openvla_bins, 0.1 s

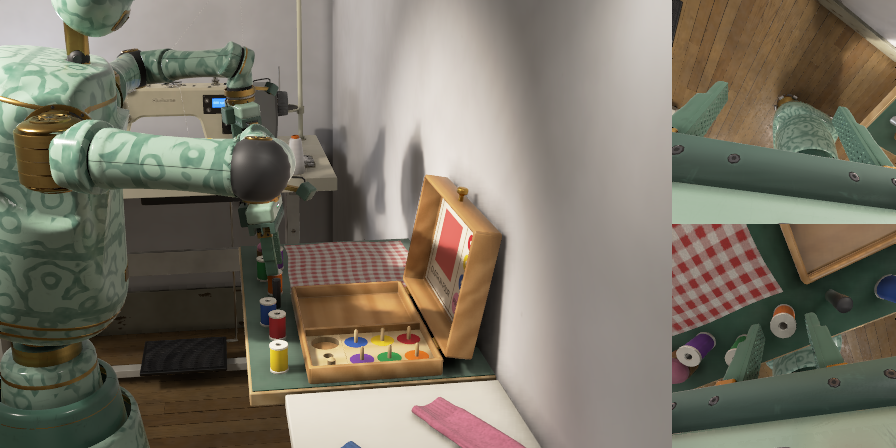R -112 70 1504, 13 94 31, -7 32 -95, 44. L -202 -163 1916, 9 92 37, 43 30 -85, 110. Base. Camera 619, 0 -94 -33

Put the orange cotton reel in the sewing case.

128 133 130 128 128 128 101 128 128 128 128 128 128 255 128 128 128
